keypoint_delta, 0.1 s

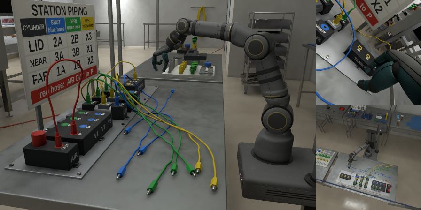R 10 234 1221, 0 99 12, -94 -4 34, 11, tips 13 23 104, 13 56 105, 6 37 62. Base. Camera 357, 0 31 95, 100 0 0

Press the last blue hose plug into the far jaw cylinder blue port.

R514513497521491544511492544t500500500i499500500m500500499 B500500500
